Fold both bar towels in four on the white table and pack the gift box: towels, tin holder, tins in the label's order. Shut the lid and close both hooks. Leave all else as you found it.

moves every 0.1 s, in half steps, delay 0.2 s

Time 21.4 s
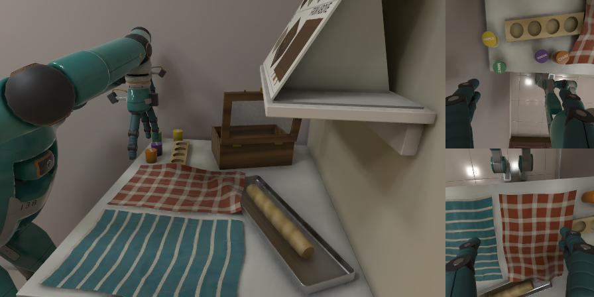C522 R448572440499600500511500599126t500425646i512574647m488574647e430526369 L429568532499600500489500401126t500575645i512426647m488426647e433525459

hold
R500492500e507514501 L500494500e509510503
R499476501e516530507 L499478501e521520512
R499462501499500499500e517530514 L499462501e524516518
R500454500e512516517 L500454500500500497500e519504518
R500458500e507506515 L500456500e513496518
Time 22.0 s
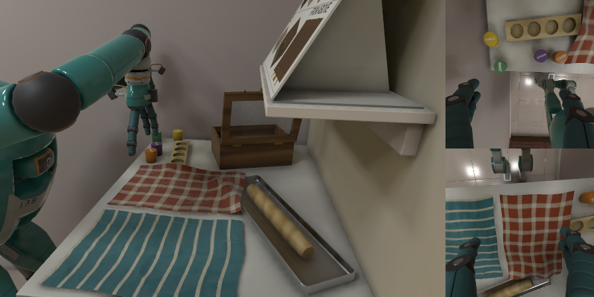C522 R448566441500600499511501599126t500425646i512574647m488574647e432530371 L429562532500600500489500401126t500575645i512426647m488426647e436527462

R500470500e503510514 L500468500500500500500e513500515
R501490499500500503500e506524514 L501488501500500503500e510516513
R503502500e506526508 Le507520510
hold
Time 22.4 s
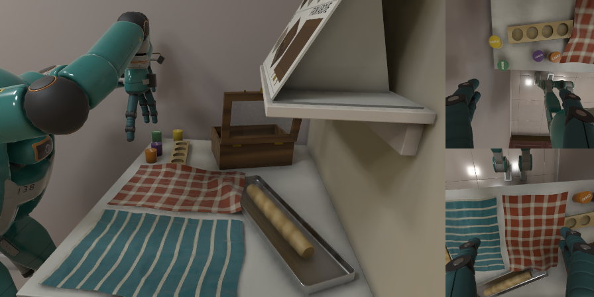C522 R448560441500600500511500599126t500425646i512574647m488574647e433532374 L429556532500600500489500401126t500575645i512426647m488426647e438528465

hold
R497498500
Rt500502500i500498500m500498500 Lt500497500i500503500m500503500
R494484497503500497500t500511500i500489500m500489500e496480490 L500482500500498492500t500489500i500511500m500511500e489468494
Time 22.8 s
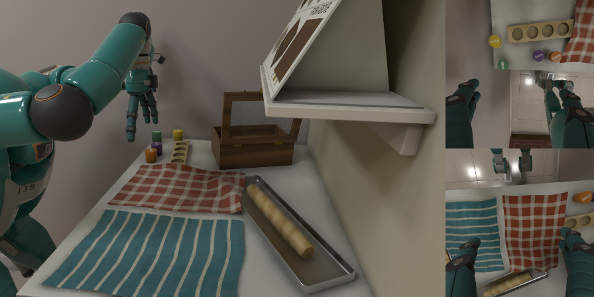C522 R448561441499600499511501599126t500425646i512574647m488574647e434534375 L429556532500600500489500401126t500575645i512426647m488426647e439530465

R490464493506502494500t500512500i500488500m500488500e490460476 L500458500501494479500t500488500i500512500m500512500e474430489
R491470483511502500500t500511500i500489500m500489500e488466461 L510438496504486470500t500489500i500511500m500511500e462418479
R498494473517502514500t500508499i500490499m500490499e488492446 L527428493507476470500t500492500i500511500m500511500e452426467
R507512462526504525500t500506500i500489500m500489500e485510429 L544412490508468463500t500494500i500511500m500511500e436424457
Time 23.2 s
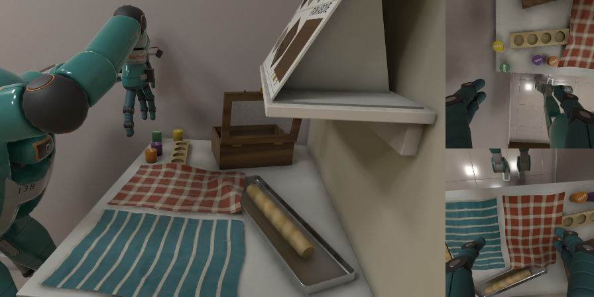C522 R447556439501600504512496599108t500437646i512562647m488562647e432528370 L430549532513599501494502400108t500563646i512438647m488438647e434518463

R511514455531506528500t500505500i500489500m500489500e481522420 L551392485509464453500t500495500i500511500m500511500e430434451
R509512448534506528500t500506500i500488500m500488500e481538420 L549378484509464445500t500494500i500511500m500511500e444462457
R508512446533506526500t500507500i500489500m500489500 L549376484512466442500t500493500i500511500m500511500e463492461
R509512448529508522500t500508500i500489500m500489500 L552380487518470439500t500492500i500511500m500511500e473510462
